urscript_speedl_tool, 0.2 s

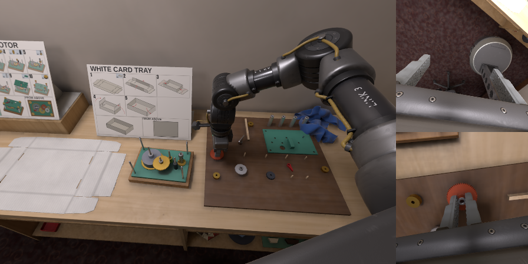R 75 608 439, 0 100 0, -4 0 100, 14. L -510 337 23, 0 100 0, 96 0 29, 110. Base. Head -17 48. Camera 649, 0 75 67, 100 0 0

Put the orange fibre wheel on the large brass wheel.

speedl(in_tool([0.002, 0.000, -0.073, 0.00, 0.00, 0.00]), a=5) # right
rq_move(255) # right
speedl(in_tool([0.000, 0.000, 0.000, 0.00, 0.00, 0.00]), a=5) # left
rq_move(0) # left
set_base([0.000, 0.000, 0.00])
set_head([0.00, 0.00])
